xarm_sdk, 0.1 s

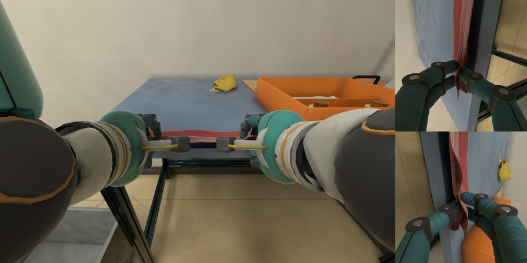R 440 -106 31, 86 0 -50, 50 0 86, 0, tips 0 -6 146, 12 7 148, -12 9 147. L 434 92 32, 86 0 -51, -51 -2 -86, 0, tips 0 5 147, 12 -11 149, -12 -11 148. Base. Head 0 32. Camera 198 0 200, 85 0 -53, 0 -100 0
right.set_servo_cartesian([439.5, -106.4, 30.6, 120.1, 0.3, 90.0])
right.set_gripper_position(0)
right.move_thumb(0.0, -5.7, 146.5)
right.move_index(11.5, 7.3, 147.6)
right.move_middle(-11.5, 8.5, 147.5)
left.set_servo_cartesian([433.9, 91.9, 32.3, -120.5, -0.9, -89.4])
left.set_gripper_position(0)
left.move_thumb(0.0, 5.3, 146.8)
left.move_index(11.5, -11.0, 148.6)
left.move_middle(-11.5, -10.5, 148.1)
base.move(0.0, 0.0, 0.0)
head.move(-0.1, 32.1)

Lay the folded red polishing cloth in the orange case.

right.set_servo_cartesian([445.2, -105.4, 48.1, 123.1, 0.2, 90.0])
right.move_thumb(0.0, 12.9, 136.6)
right.move_index(11.5, -7.6, 140.3)
right.move_middle(-11.5, -5.7, 141.1)
left.set_servo_cartesian([440.6, 91.9, 49.8, -123.5, -0.9, -89.4])
left.move_thumb(0.0, -13.0, 136.9)
left.move_index(11.5, 6.4, 141.4)
left.move_middle(-11.5, 6.2, 140.5)
base.move(0.2, 0.0, 0.0)
head.move(0.1, 32.1)
